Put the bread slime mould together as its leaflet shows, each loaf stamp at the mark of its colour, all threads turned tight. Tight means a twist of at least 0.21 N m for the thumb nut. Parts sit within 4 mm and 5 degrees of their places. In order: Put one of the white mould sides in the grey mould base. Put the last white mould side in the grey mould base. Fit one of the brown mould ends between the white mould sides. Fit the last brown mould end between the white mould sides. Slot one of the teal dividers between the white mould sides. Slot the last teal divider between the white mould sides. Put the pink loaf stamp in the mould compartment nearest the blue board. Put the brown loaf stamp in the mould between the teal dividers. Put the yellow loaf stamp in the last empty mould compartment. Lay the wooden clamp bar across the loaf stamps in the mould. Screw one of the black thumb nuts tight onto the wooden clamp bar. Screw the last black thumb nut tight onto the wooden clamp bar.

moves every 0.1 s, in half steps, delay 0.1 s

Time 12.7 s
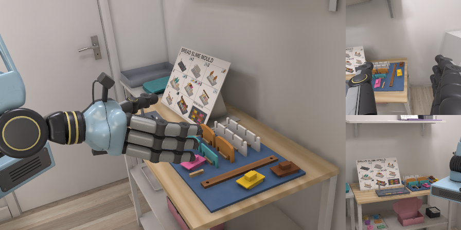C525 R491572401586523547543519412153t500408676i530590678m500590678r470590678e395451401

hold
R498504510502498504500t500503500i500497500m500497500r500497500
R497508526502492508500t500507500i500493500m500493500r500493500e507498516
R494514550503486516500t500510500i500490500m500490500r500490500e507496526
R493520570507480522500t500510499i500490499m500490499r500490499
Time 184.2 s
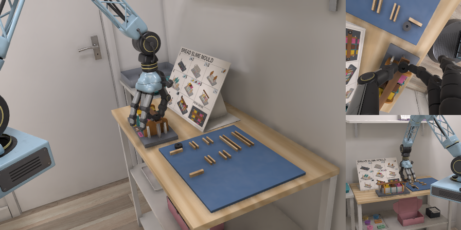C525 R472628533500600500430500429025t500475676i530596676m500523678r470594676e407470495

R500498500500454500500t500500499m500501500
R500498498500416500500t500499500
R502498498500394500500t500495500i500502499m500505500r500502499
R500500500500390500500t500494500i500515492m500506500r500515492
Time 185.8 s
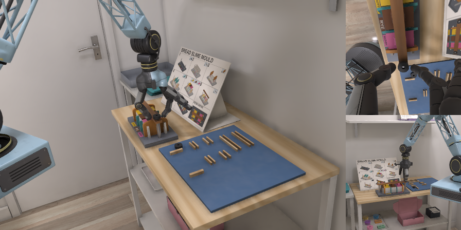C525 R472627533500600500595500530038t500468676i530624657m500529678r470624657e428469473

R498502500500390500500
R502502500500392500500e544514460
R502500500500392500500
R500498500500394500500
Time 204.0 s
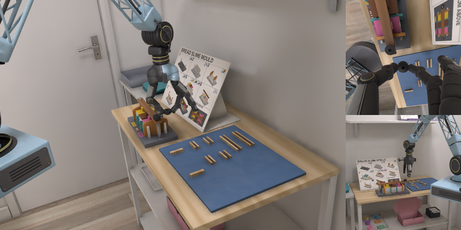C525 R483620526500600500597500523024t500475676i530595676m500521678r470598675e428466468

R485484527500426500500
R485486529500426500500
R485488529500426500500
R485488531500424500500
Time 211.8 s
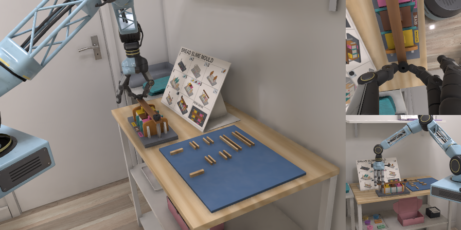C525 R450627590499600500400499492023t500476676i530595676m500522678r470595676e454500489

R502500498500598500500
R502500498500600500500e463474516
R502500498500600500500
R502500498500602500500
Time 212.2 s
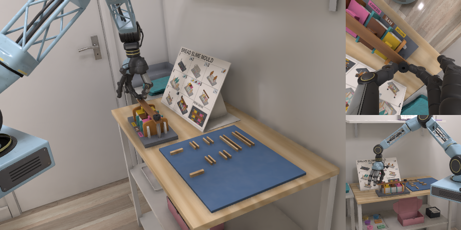C525 R450627590500600500419499558023t500476676i530595676m500522678r470595676e446494493

R502500498500602500500
R500500500500592500500
R502500500500558500500
hold
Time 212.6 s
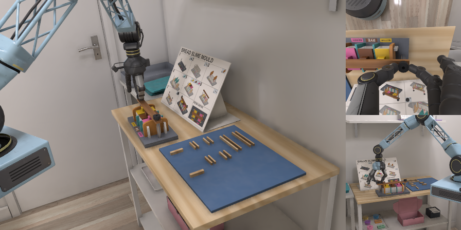C525 R450627590500600501476499597023t500476676i530595676m500522678r470595676e438489497

hold
R500500500500506500500
R502500500500540500500e488496505
R502500498500576500500
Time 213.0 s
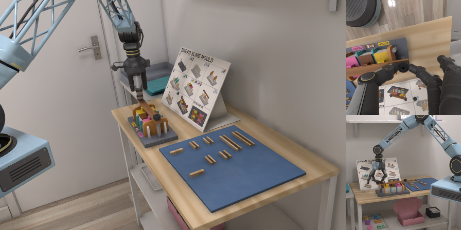C525 R450627590500600501487499599023t500476676i530595676m500522678r470595676e436488497

R500500498500596500500
R500500500500602500500
R500500500498602500500
R500500500500602500500e461490520
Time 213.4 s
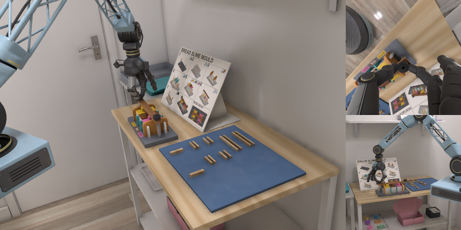C525 R450627589500600501546499589023t500476676i530595676m500522678r470595676e429486501

R500500498500602500500
R500500498500602500500
R500500500500602500500
R500500498500602500500
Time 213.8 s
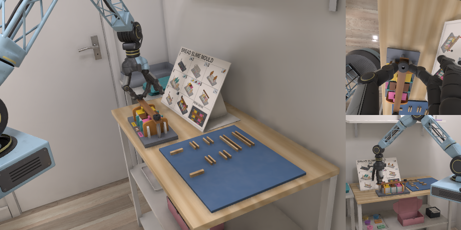C525 R450627589500600500594500535023t500476676i530595676m500522678r470595676e420484505

R500500498500604500500
R500500500500604500500
R500500500500606500500e461498520
R500500498500608500500
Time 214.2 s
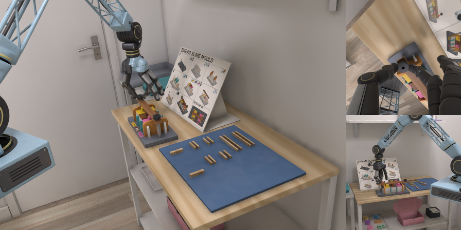C525 R450627589500600500593500463023t500475676i530595676m500522678r470595676e411483510

R500500500500608500500
R500500500500606500500
R500502500500606500500
R500500500500604500500
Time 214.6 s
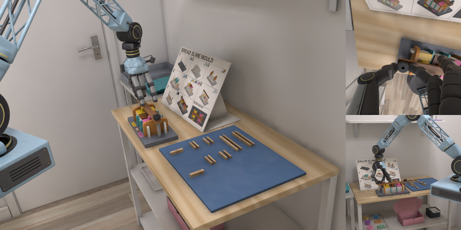C525 R450627589500600500542500409023t500475676i530595676m500521678r470595676e403483514

R500500500500584500500e471506517
R500500500500546500500
hold
hold
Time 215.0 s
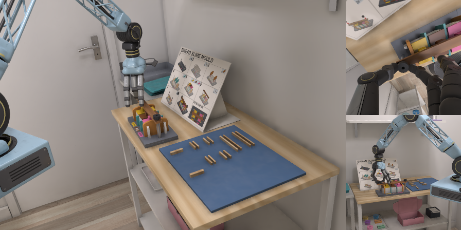C525 R450627589500600500486500401023t500475676i530595676m500521678r470595676e396484517

Rt500513495m500480492
R500500500500498500500t500505499m500492498
R502500500500496500500t500499500m500500501
R502500500500490500500m500501500
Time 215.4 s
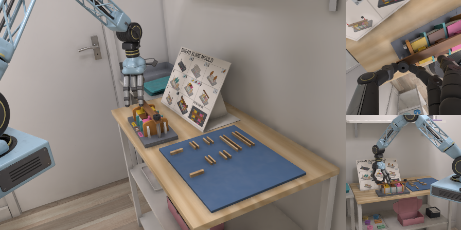C525 R450627590500600500486500401024t500475676i530595676m500522678r470595676e396484518

R502500498500458500500t500499500
R500500498500422500500m500500499
R500500498500400500500t500498499m500502499
R500500500500396500500t500494500i500509496m500506500r500508496
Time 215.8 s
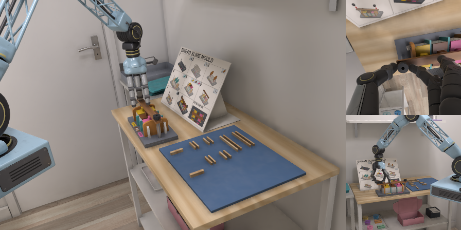C525 R450627589500600500523500403028t500473676i530595676m500524678r470595676e400483516

R500500500500398500500t500494499i500517491r500517491
R502500500500398500500t500496500i500517490r500518489
R500500498500398500500t500499500i500516489r500515490e547500474
R500500500500398500500t500501500i500514490r500511492
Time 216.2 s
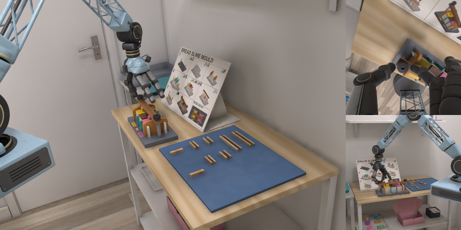C525 R450627589500600500582499443039t500467676i530611667m500529678r470612667e407483512

R502498500500398500500i500510492r500510492
R502498500500398500500i500506495r500507494
R500500500500398500500
R502500498500398502500i500505496
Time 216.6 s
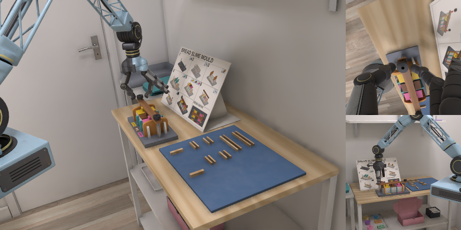C525 R450627589501600500599499513038t500468676i530621661m500529678r470623659e416483507

R500500500500398502500
R502500500500398500500i500503497e549510476
R500500500500398500500
R500500500500398500500
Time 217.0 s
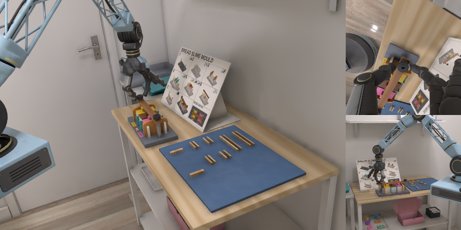C525 R450627589500600500565500576038t500468676i530625657m500529678r470625657e425485503

R500500502500398500500
R500500502500398500500
R500500500500400500500
R500500500500400500500e547522478
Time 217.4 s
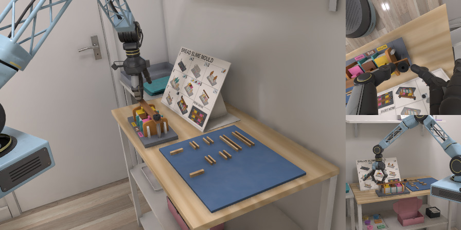C525 R450627590500600500489500599038t500468676i530625657m500529678r470625657e436488498

R500498500500398500500
R500500500500398500500
R500502500500400500500
R498500500500402500500
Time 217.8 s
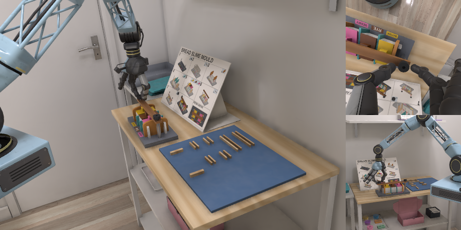C525 R450627590500600500432500574038t500468676i530625657m500529678r470625657e443492494

R500500500500402500500e541530482
R500500500500402500500
R498502500500402500500
R500500500500404498500e537530486
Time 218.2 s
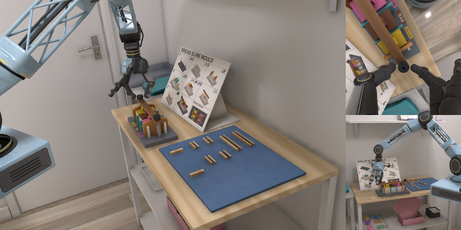C525 R450627590500600500401500513038t500468676i530625657m500529678r470625657e451498491

R498500500500404498500
R500500500500404500500
R500500498498406500500
R500500500500406500500e533534487
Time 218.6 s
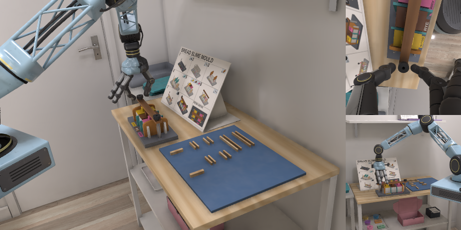C525 R450627590500600500415500447038t500468676i530625657m500529678r470625657e458504487

R500500500500406500500
R500502498500406500500
R498500498500408498500e527534487
R500500498500412498500
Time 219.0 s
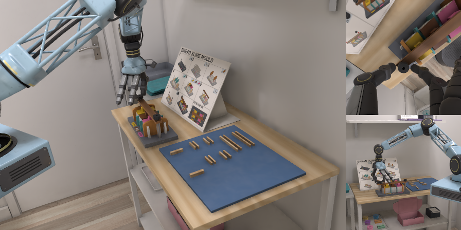C525 R450627589500600500467500406038t500468676i530625657m500529678r470625657e464510485

R500500500500440500500
hold
R498500500500496500500
hold
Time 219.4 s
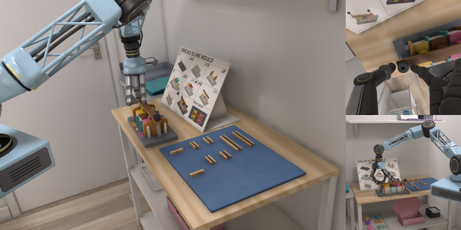C525 R450627589500600500501500400038t500468676i530625657m500529678r470625657e467515483

hold
R500500500500502500500t500501500m500499500
Rt500505500m500495500
R500500500500502500500
R500500500500504500500t500505500m500495500
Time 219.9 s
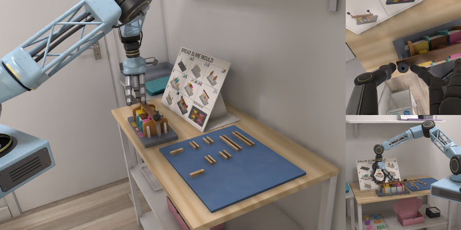C525 R450627589500600500501500400032t500471676i530625657m500526678r470625657e467515484

R500500500500504500500t500505500m500495500
R500500500500510500500t500505500m500495500
R500500500500540500500t500501500m500499500
R500500500500572500500t500505498i500497502m500491497r500499501
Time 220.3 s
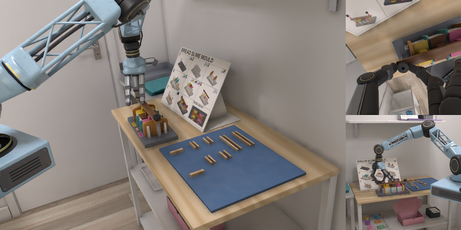C525 R450627589500600500488500401026t500474676i530625657m500523679r470625657e466513484

R500500500500590500500t500511496i500493506m500482493r500495504e478472509
R500500500500594500500t500516494i500493506m500475489r500491508
R500498500500594500500i500492506m500476490
R500498502500594500500t500516494i500492506m500476490r500492506
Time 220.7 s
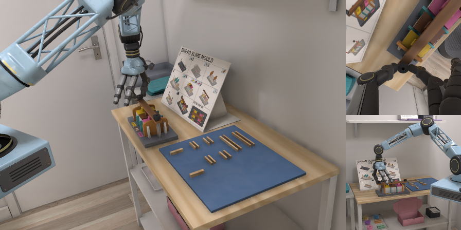C525 R450628589500600500437500423023t500475675i530618662m500522677r470618662e462509486

R500498502502592500500i500492506r500492506e474470511
R502498502502594500500i500492505r500492505
R502498500500596500500t500515495i500492505r500493505
R502498502500596500500i500492505r500495503
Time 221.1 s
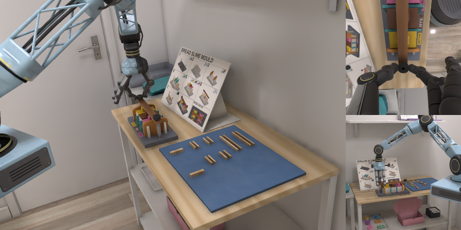C525 R450628590500600500402500479023t500476675i530608669m500522677r470609670e456502488

R502498502500596500500i500492505r500495503
R502498500502598500500i500492504r500499501e467474513
R502498500500598500500i500495502r500498501
R502498500500600500500
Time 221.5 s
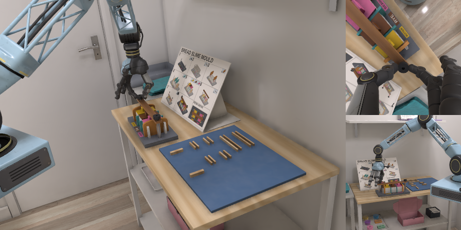C525 R450628590500600500411500546023t500476675i530598675m500522678r470605672e449496492

R502498502500600500500i500497501r500500499
R502498500500602500500m500475490r500499500
R504500500500602500500r500497501
R504498500500602500500r500494503e461480516
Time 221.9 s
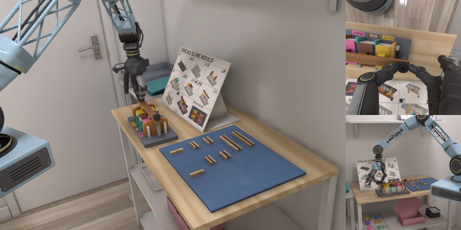C525 R450628590500600500463500593023t500476675i530595676m500522678r470603673e441491496

R502498500500600500500
R502500498500600500500r500495502
R502498498500602500500
R502500498500602500500
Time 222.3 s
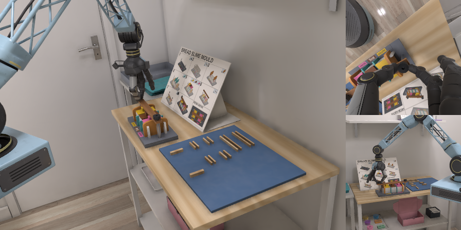C525 R450628590500600500534500594023t500475676i530595676m500522678r470596676e432487500

R502500498500602500500e461488518
R502498498500602498500
R502500498500604500500
R500500498500604500500
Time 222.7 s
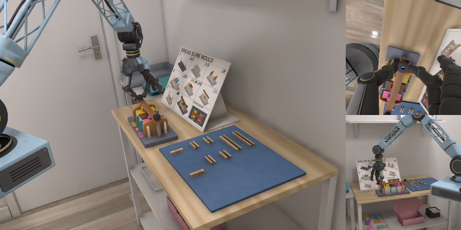C525 R450628590500600500592500539023t500475676i530595676m500521678r470595676e421484505

R500500498500606500500
R500500498500606500500
R500500498500606500500e461496520
R500500498498606500500
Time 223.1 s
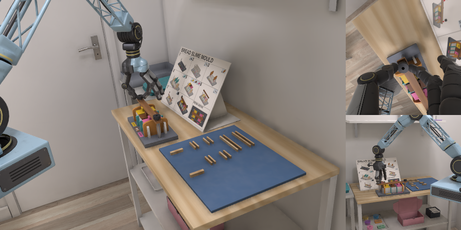C525 R450628590500600500597500475023t500475676i530595676m500521678r470595676e414483508

R500500498498606500500
R498500498500606500500
R498500498500606500500
R498500500500606500500
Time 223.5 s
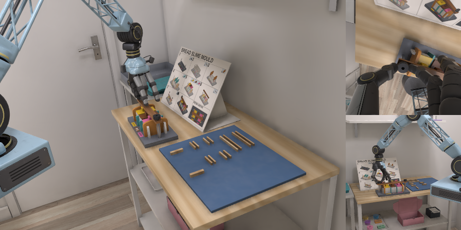C525 R450628589500600500553500415023t500475676i530595676m500521677r470595676e406483513

R498500500498604500500e459506522
R498500500498604500500
R500500500500598500500
R500500500500564500500
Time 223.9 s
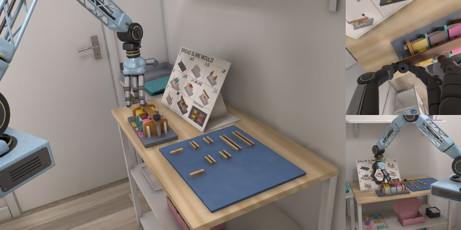C525 R450628589499600500481500402023t500475676i530595676m500521678r470595676e398484517

R500500500500526500500
hold
hold
Rt500512496m500482494r500499500
R500498500t500504499m500494498r500499500
